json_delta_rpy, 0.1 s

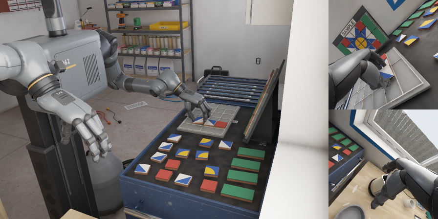R 418 -332 272, 0 0 -100, 100 0 0, 96, tips 17 -13 122, 29 106 123, 6 107 125, -18 107 121. L 452 308 34, 24 5 -97, -97 1 -24, 40, tips 17 -18 124, 26 -74 125, 6 -74 125, -14 -43 56. Base. Camera 844 -728 597, -43 80 -42, 89 45 -7

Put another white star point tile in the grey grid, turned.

{"left": {"grip": 0.26, "thumb": {"thumb_x": -1.6, "thumb_y": 5.4, "thumb_z": 0.1}, "index": {"index_x": 0.0, "index_y": -1.9, "index_z": -0.5}, "middle": {"middle_x": 0.0, "middle_y": -1.9, "middle_z": 0.2}}}
